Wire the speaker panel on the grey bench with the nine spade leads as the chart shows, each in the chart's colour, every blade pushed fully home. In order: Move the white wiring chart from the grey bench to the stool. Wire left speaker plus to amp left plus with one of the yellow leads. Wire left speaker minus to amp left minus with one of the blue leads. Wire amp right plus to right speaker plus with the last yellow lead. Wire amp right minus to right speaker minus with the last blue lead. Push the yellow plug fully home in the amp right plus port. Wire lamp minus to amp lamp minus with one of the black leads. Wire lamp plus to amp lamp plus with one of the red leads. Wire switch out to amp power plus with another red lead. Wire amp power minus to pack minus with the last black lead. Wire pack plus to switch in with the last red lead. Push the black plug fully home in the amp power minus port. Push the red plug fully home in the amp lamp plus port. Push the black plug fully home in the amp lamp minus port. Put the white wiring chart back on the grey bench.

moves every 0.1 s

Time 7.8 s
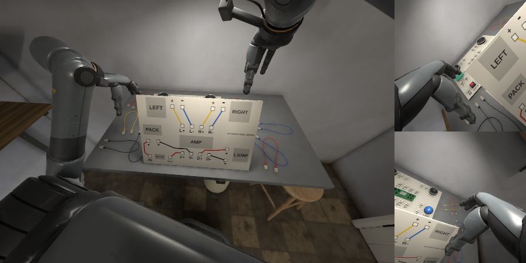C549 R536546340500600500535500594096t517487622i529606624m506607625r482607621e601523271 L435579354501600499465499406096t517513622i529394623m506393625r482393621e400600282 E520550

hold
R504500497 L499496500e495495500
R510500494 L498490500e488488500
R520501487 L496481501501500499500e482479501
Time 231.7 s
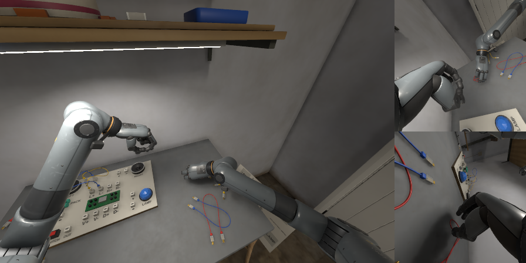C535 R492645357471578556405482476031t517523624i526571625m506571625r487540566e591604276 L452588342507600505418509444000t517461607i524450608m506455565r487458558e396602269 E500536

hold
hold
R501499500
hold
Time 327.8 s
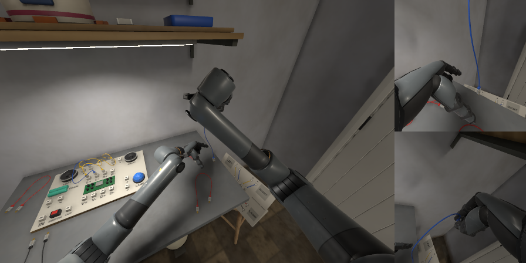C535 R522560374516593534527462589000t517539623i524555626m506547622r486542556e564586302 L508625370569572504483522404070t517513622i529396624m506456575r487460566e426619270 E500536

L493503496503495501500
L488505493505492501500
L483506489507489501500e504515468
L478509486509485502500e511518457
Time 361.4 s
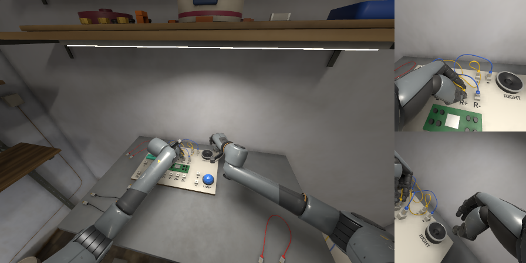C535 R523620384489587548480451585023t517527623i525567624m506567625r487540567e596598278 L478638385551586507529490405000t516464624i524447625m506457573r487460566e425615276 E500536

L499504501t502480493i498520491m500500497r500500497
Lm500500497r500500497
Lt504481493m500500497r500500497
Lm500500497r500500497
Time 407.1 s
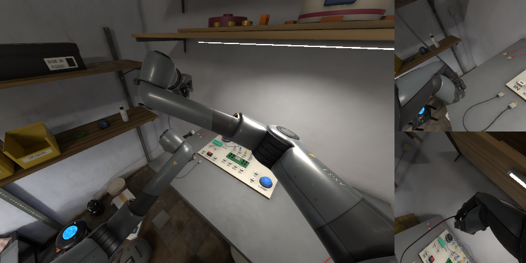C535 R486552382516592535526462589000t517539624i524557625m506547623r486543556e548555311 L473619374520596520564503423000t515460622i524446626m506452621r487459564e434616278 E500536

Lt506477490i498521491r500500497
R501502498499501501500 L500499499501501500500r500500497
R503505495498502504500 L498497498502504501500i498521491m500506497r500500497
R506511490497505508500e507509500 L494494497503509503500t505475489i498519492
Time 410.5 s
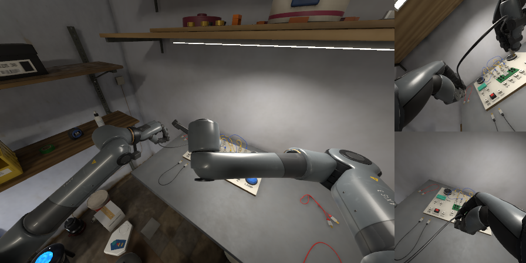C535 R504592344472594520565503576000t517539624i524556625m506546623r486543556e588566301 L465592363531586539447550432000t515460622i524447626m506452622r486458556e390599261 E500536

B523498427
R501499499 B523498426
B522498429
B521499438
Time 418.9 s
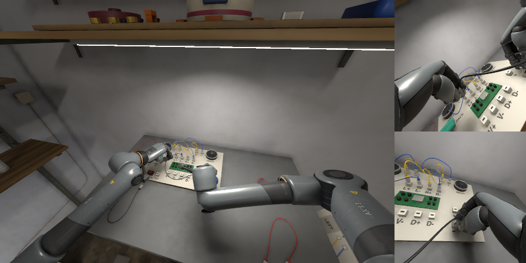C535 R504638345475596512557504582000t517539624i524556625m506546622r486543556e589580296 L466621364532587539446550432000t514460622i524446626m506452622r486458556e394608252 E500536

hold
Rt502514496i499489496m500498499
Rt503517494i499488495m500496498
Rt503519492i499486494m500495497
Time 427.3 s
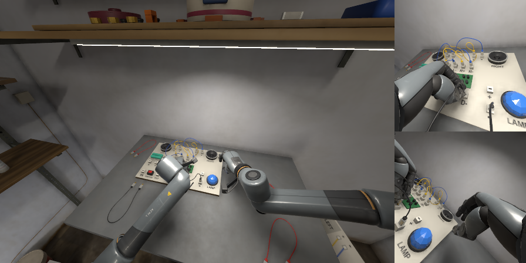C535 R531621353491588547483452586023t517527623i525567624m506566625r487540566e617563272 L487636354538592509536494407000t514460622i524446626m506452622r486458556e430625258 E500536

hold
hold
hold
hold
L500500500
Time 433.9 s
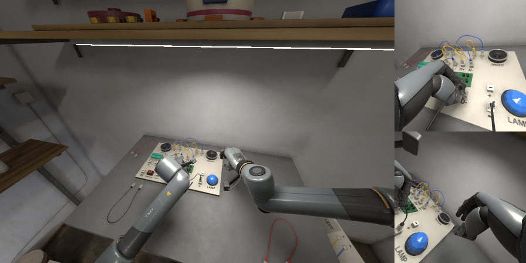C535 R531612351491588547483452586023t517527623i525567624m506566625r487540566e619558270 L487637354539592507536492407007t517465623i525441626m506441624r487460562e430625257 E500536

R522471500494502502500 L491477495r500500504
R534478507492503503500 L487468493t500503500i500497499
R544485512491504503500 L485460493i500501500
R550490516490504503500 L486452493
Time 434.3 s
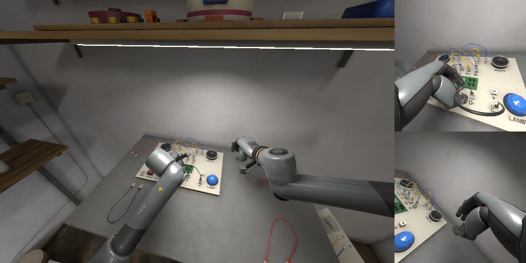C535 R545602353489592538488461591023t517527623i525567624m506566625r487540566e623545259 L482624352539592508537492407023t517473623i525433624m506434624r487460566e430624259 E500536

R552491518489504504500 L489447493499501500500e501491524
R552491518489504504500 L495447493500504501500e502489529
R551492517489505503500 L502453494501507502500e504488529
R546493515490504503500 L509465495501512503500
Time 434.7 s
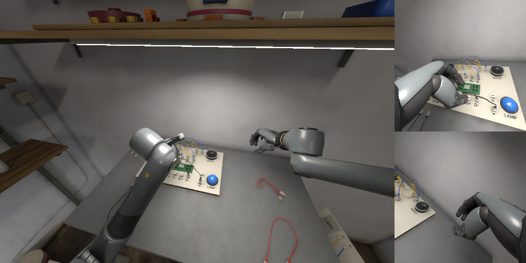C535 R565599359486596525495474596023t517527623i525567624m506566625r487540566e623537251 L479604349538592507534493406023t517473623i525434624m506434624r487460566e431620269 E500536

R539494513491503503500 L514476495502518504500
R527496509494503502500 L517487494503523504500
R517497506496502501500 L519494493504526505500
R508499502 L520497493505526506500
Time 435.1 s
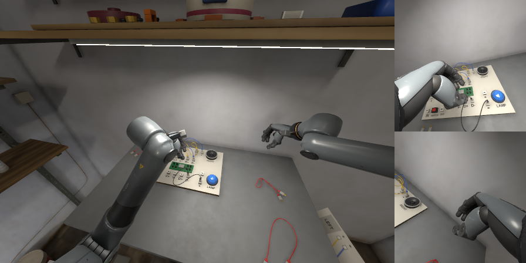C535 R580597364482597514500486599023t517527623i525567624m506566625r487540566e623535251 L486595345532595499501498400023t517473623i525434624m506434624r487460566e430617275 E500536

L521496493505527506500
L521496493504527505500
L521497493504527505500
R500500500 L521497493504527505500
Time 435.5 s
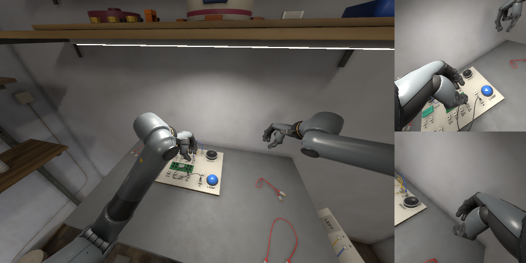C535 R581596364483598514500486599023t517527623i525567624m506566625r487540566e623535251 L495594342522597494461504408023t517473623i525434624m506434624r487460566e429614279 E500536

R500500500 L521496493505527505500
L521496493505527505500
L521497492504527506500
L522497492504527506500
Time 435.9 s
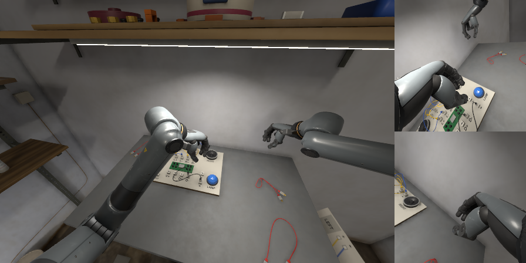C535 R581596364483598514501486599023t517527623i525567624m506566625r487540566e623535251 L502593339512599494431504428023t517473623i525434624m506434624r487460566e430609285 E500536

L522496492504526505500
L519497493504523504500
L515498494503520504500
L511498495502515503500
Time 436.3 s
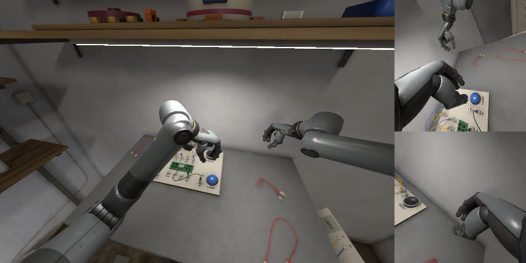C535 R581597364483598514501486599023t517527623i525567624m506566625r487540566e623535251 L511592336501600498408501461023t517473623i525434624m506434624r487460566e433604291 E500536

L507498497502509501500
L503499498501504500500
hold
L500500500
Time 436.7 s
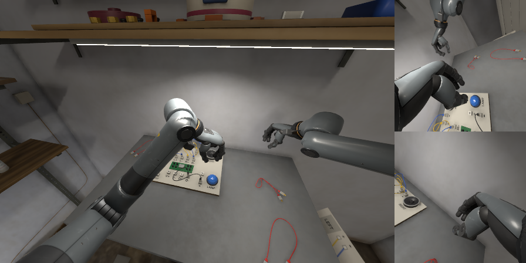C535 R581597364483598514500486599023t517527623i525567624m506566625r487540566e623535251 L513591335500600499405500470023t517473623i525434624m506434624r487460566e434602293 E500536

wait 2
Lt500504501i501494502m500503498
Lt500516502i502481503m500515486
Lt500529501i503471501m500522468
Lt500533498i503469497m500516463
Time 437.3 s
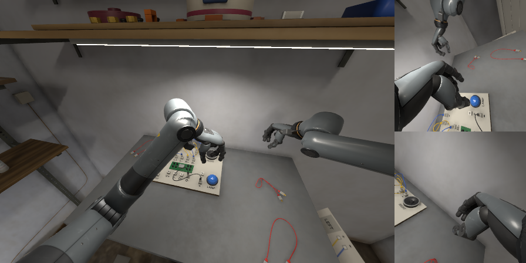C535 R581597364483598514500486599023t517527623i525567624m506566625r487540566e623535251 L513591335500600499405500469039t517488625i527415628m506450608r487460566e434602293 E500536

Lt500525496m500506471
Lt500513497m500502485
Lm500502493
Lm500500495
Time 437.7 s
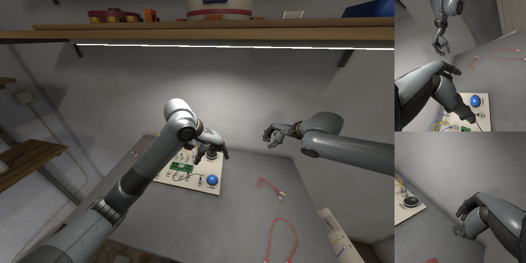C535 R581597364483598514500486599023t517527623i525567624m506566625r487540566e623535251 L513591335500600499405500469070t517513622i529395624m506457579r487460566e434602293 E500536

hold
hold
L500499500e488491505
Le475481510
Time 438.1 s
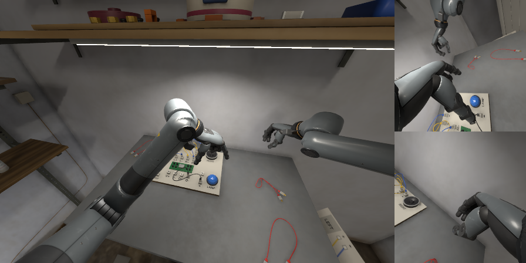C535 R581597364483598514501486599023t517527623i525567624m506566625r487540566e622535251 L513591335500600499405500469071t517513622i529395624m506456575r487460566e432601293 E500536

Le470475511
L500500500e471472510
L500499500e472471508
Le475470507
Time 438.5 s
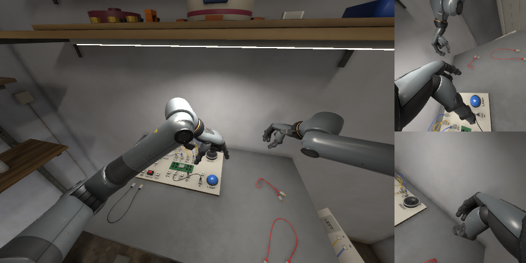C535 R581597364483598514500486599023t517527623i525567624m506566625r487540566e623535251 L513591335500600499405500469071t517513622i529395624m506456575r487460566e420589298 E500536

Le483477505
hold
hold
hold
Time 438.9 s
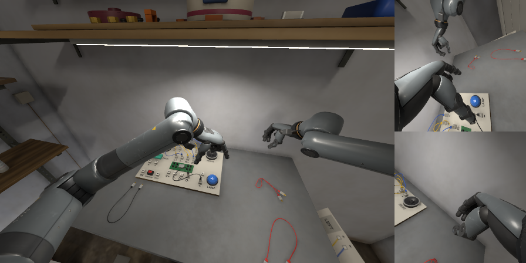C535 R581597364483598514500486599023t517527623i525567624m506566625r487540566e623535251 L513591335500600499405500469071t517513622i529395624m506456575r487460566e415584299 E500536

hold
hold
Re502506499
R500500500
Re502509499
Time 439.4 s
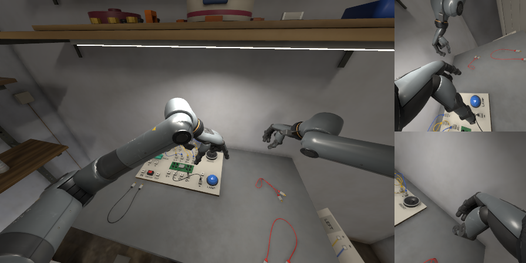C535 R581597364483598514500486599023t517527623i525567624m506566625r487540566e623537251 L513592335500600499405500469071t517513622i529395624m506456575r487460566e415584299 E500536

Re502512500
Re503512498
Re502512500
Re502513500
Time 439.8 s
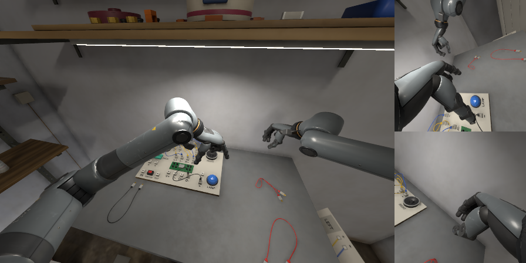C535 R581597364483598514500486599023t517527623i525567624m506566625r487540566e624542250 L513591335500600499405500469071t517513622i529395624m506456575r487460566e415584299 E500536

Re502515500
Re503518498
R500500500e502522500
Re502529500
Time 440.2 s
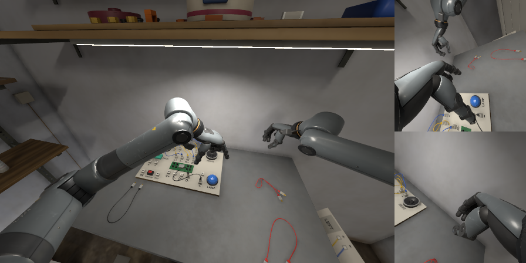C535 R581597364483598514500486599023t517527623i525567624m506566625r487540566e625550250 L513591335500600499405500469071t517513622i529395624m506456575r487460566e415584299 E500536

Re501534501 Le500500500
Re499538500
Re496542502
Re492545505
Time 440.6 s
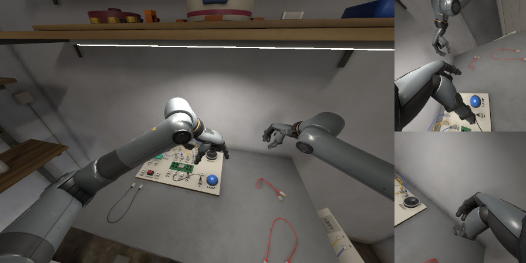C535 R581597364483597514501486599023t517527623i525567624m506566625r487540566e625566250 L513591335500600499405500469071t517513622i529395624m506456575r487460566e415584299 E500536

Re488546507
Re484545509
R499499500e485536508
Re491519505
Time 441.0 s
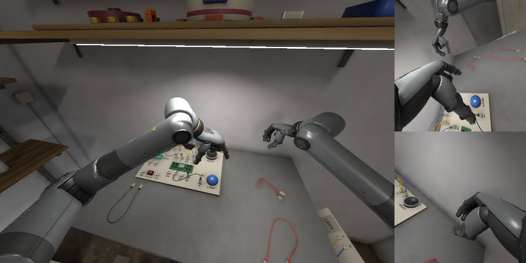C535 R581597364483598514501486599023t517527623i525567624m506566625r487540566e619584253 L513591335500600499405500469071t517513622i529395624m506456575r487460566e415584299 E500536

hold
hold
R500500500
B499500496
B496500485
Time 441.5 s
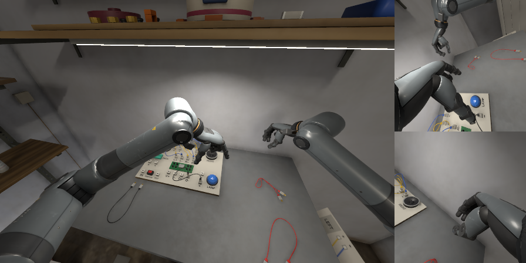C535 R581597364483598514501486599023t517527623i525567624m506566625r487540566e618585253 L513591335500600499405500469071t517513622i529395624m506456575r487460566e415584299 E500536

B491500470
R502499498 L502499498 B487501454
R503499496 L503498496501501501500 B483501442
R503499497 L503498497 B480501434
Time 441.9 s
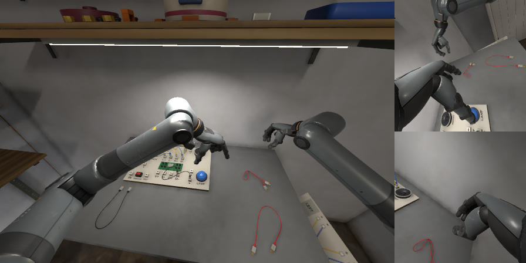C535 R581597364483598513501486599023t517527623i525567624m506566625r487540566e618585253 L513591335500600499405500470071t517513622i529395624m506456575r487460566e415584299 E500536

B479501430
B478502427
L499500500 B478502427
R500500499 B480501432
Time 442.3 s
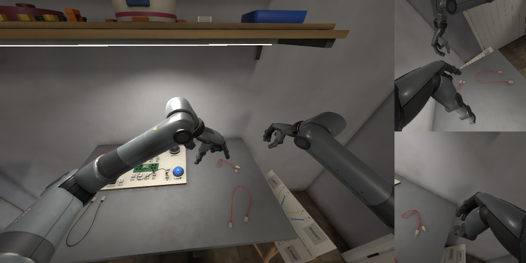C535 R581597364483598514501486599023t517527623i525567624m506566625r487540566e618585253 L513591335499600499405499470071t517513622i529395624m506456575r487460566e416583299 E500536

B482501440
B484501448
R498500501 L497501501 B488501459
B492501474
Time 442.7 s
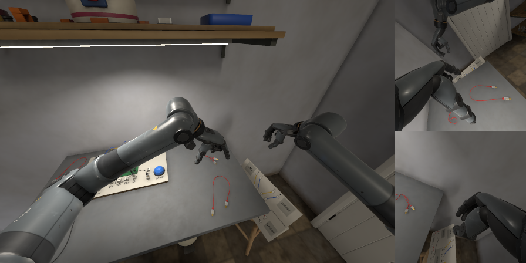C535 R581597364483598514501486599023t517527623i525567624m506566625r487540566e618585254 L513591335499600500405499470071t517513622i529395624m506456575r487460566e415583300 E500536

R497500502 B496500489
L498500502
hold
R499500501
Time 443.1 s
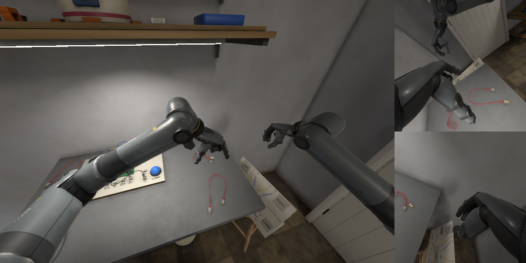C535 R581597364483598514501486599023t517527623i525567624m506566625r487540566e618585253 L513591335499600500405499470071t517513622i529395624m506456575r487460566e415583299 E500536

hold
hold
hold
hold
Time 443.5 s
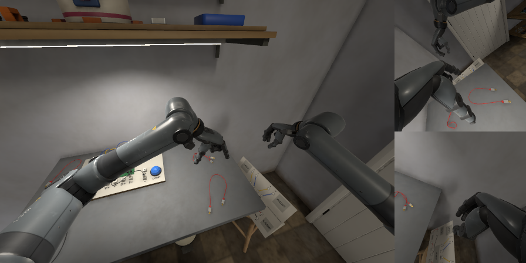C535 R581597364483598514501486599023t517527623i525567624m506566625r487540566e618585254 L513591335499600500405499470071t517513622i529395624m506456575r487460566e415583299 E500536

L499507498500501500500t500498500i499506501
L500515494500502500500t500493502i499511501
L500527490500503500500t500489501i499514499
L500537486500504500500t500486500i499512495
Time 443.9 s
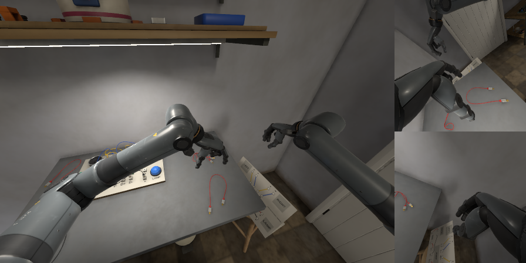C535 R581597364483598514501486599023t517527623i525567624m506566625r487540566e618585254 L513598332499600499404499473058t517506623i528407625m506456575r487460566e414587297 E500536

L499548482500506500500t500487495i499512488
L499555480501507500500t500488489i499512486
L499557480501507500500t500488486i499511490
L499555481500507500500t500489489i499510496
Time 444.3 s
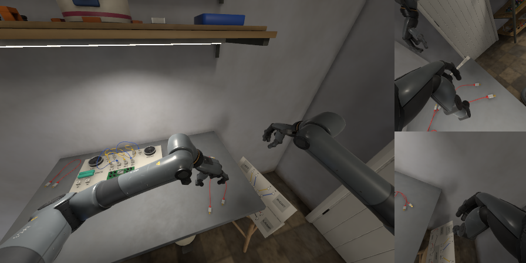C535 R581597364483598514501486599023t517527623i525567624m506566625r487540566e618585253 L513620324499600500402499482032t517488613i527424610m506456575r487460566e410596288 E500536

R499500500 L499551484500505500500t500490494i499509499
L499546488500503499500t500490498
L500538493500502499500t500496499i499504499
L500529497i500502500
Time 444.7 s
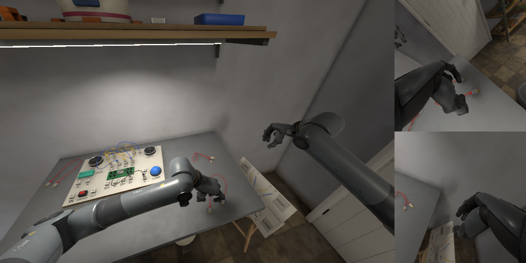C535 R580597364483598514501486599023t517527623i525567624m506566625r487540566e618585254 L512640319500600500401500488016t517477608i526433609m506456575r487460566e408603280 E500536

L500520499t500499500
L500512500t500498500
L500505499t500499500
Lt500498499i500503498m500500499
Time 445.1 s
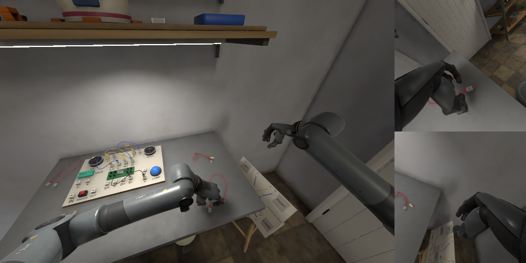C535 R580597364483598514501486599023t517527623i525567624m506566625r487540566e618585254 L512646319500600500401500488014t517476607i526434609m506456575r487460566e408604279 E500536

Lt500498500i500500499m500500499
R501500500 Li500499500m500500499
Lm500500501
Lm500500501
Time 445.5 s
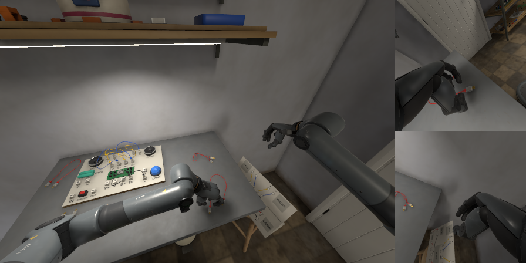C535 R581597364483598514501486599023t517527623i525567624m506566625r487540566e618585254 L512646319500600500401500488012t517474608i526434608m506456574r487460566e408604279 E500536

L500500500
L500502499500501501500
L500504498
L500505497
L500505496
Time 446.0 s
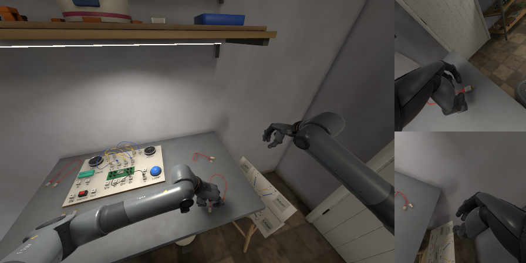C535 R581597364483598514501486599023t517527623i525567624m506566625r487540566e618585254 L512647318500600500401500489012t517474608i526433609m506456575r487460566e408605278 E500536

L500505496
L501505497
L501505497
L500505498
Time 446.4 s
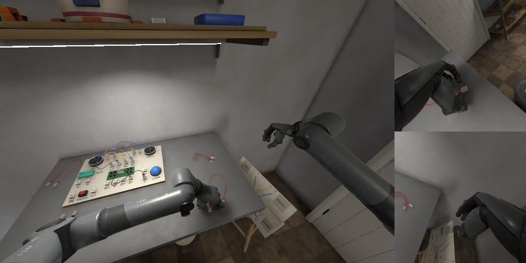C535 R581597364483598514501486599023t517527623i525567624m506566625r487540566e618585254 L513649317500600500401500489012t517474608i526433609m506456575r487460566e408606277 E500536

L499505499
L499504500
L500504500
L500505500
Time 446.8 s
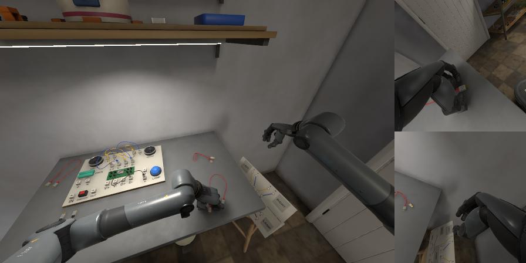C535 R581597364483598514501486599023t517527623i525567624m506566625r487540566e618585254 L513651316500600500401500489012t517474608i526433609m506456575r487460566e408606277 E500536

L500505500
L500504500
L500500500
Li500500501
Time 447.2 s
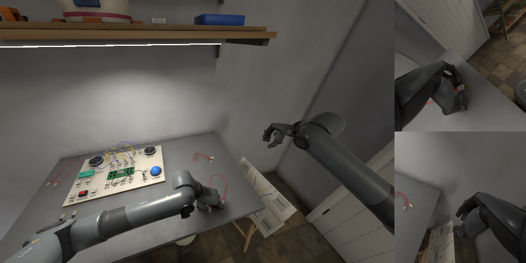C535 R581597364483598514501486599023t517527623i525567624m506566625r487540566e618585254 L513652316500600500401500489012t517474607i526433609m506456575r487460566e408606277 E500536

hold
hold
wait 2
Lt500496500i500504500
Lt500495500i499505500
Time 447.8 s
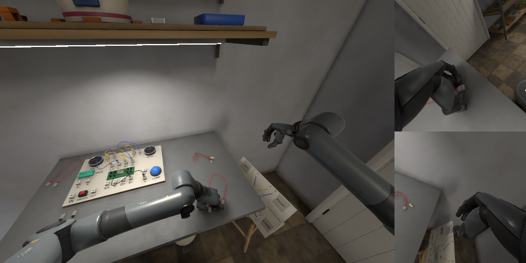C535 R581597364483598514501486599023t517527623i525567624m506566625r487540566e618585254 L513652316500600500401500489009t517472607i526436609m506456575r487460566e408606277 E500536

Li500505500
Li500505500
Li500505500
Lt500499500i500505500
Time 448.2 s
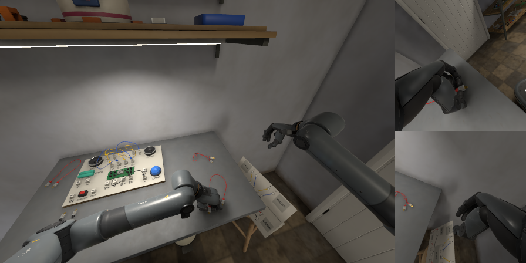C535 R581597364483598514501486599023t517527623i525567624m506566625r487540566e618585254 L513652316500600500401500489003t517469607i525441609m506456575r487460566e408606277 E500536

L500501500t500498500i500505500
Lt500501500i500501500
Lt500499499i500501499m500500499r500500499
L499502500t501497499i500502498m500500497r500500497
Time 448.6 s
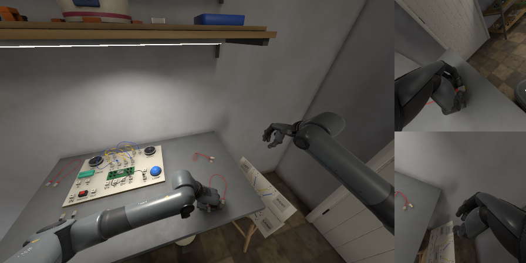C535 R581597364483598514501486599023t517527623i525567624m506566625r487540566e618585254 L513652316500600500401500489002t517469607i525444609m506456575r487460566e408606277 E500536

hold
Lt501496499i500504499m500500497r500500497
Lm500500497r500500497
Lm500500497r500500497
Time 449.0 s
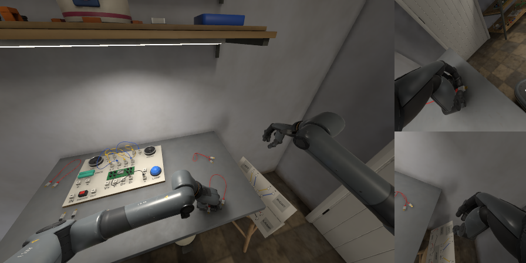C535 R581597364483598514501486599023t517527623i525567624m506566625r487540566e618585254 L513652317500600500401500489001t517468607i525444609m506456570r487460562e408606277 E500536

Lm500500497r500500497
Rt500497500i500503500m500503500 L500500500
L500498500m500500497r500499498
Ri500502500 L500495500501500500500
